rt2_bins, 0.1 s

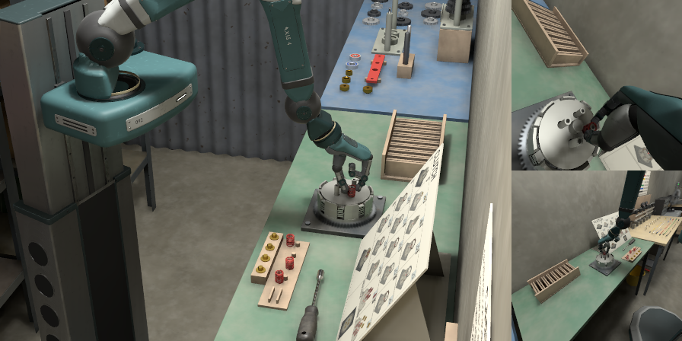R 466 301 91, 2 -4 -100, 79 62 0, 4, tips 16 33 124, 16 60 125, 6 44 63. Base. Camera 1182 -1097 1041, -50 71 -50, 83 56 -2

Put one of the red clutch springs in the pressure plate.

0 128 128 128 128 128 128 255 128 128 128 128 128 128 128 128 128 128 128 128
